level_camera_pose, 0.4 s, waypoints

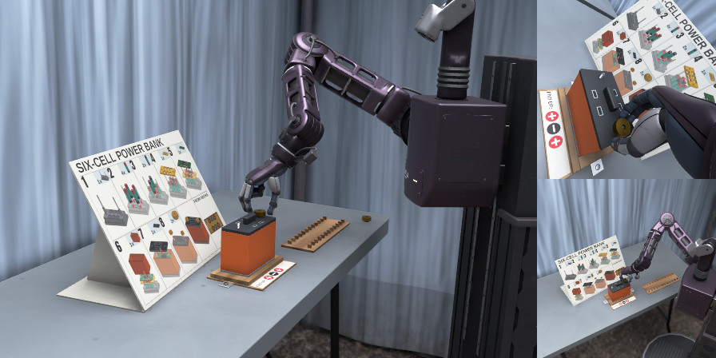R -6 382 1296, 0 100 0, -98 0 -20, 29, tips 12 19 104, 20 60 105, 5 60 106, -8 34 55, -18 34 49. Base. Camera 505, 1 23 97, 100 -3 0
R499596574500600500402500480029t500500500i500500500m500500500r500500500l500500500 B500500500

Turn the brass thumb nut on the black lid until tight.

R498595574500600500417500445017t501505500i500494500m500494500l501499501
